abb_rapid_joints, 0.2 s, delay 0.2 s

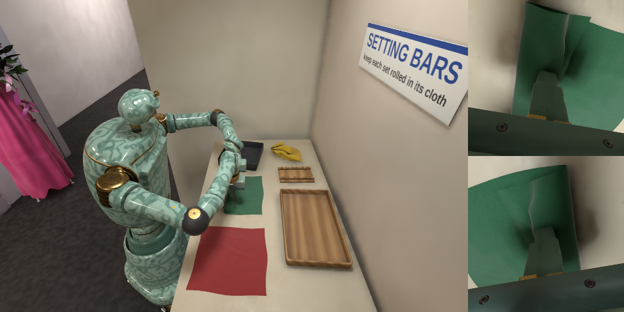R joints 92 22 -79 99 123 -122 30, 496 -65 28, 0 0 -100, -100 4 0, 0. L joints 101 21 -91 97 -126 108 130, 500 54 28, -1 -1 -100, 100 -3 -1, 0. Torso joints 226. Base. Camera 577 -816 786, -7 82 -57, 100 5 -5
T_ROB_R: MoveAbsJ [91.8,22.3,-79.0,99.4,122.6,-121.9,30.0], vmax, fine, tool0;
T_ROB_R: g_MoveTo 0.0;
T_ROB_L: MoveAbsJ [101.2,21.2,-90.6,97.0,-125.9,107.6,129.9], vmax, fine, tool0;
T_ROB_L: g_MoveTo 0.0;
Set_torso [225.6];
Set_base [0.0,0.0,0.0];

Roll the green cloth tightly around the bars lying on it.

T_ROB_R: MoveAbsJ [91.8,22.8,-79.6,101.5,122.7,-121.5,31.4], vmax, fine, tool0;
T_ROB_L: MoveAbsJ [100.8,21.9,-90.5,99.1,-126.1,107.7,131.3], vmax, fine, tool0;
Set_base [-0.2,0.1,0.0];
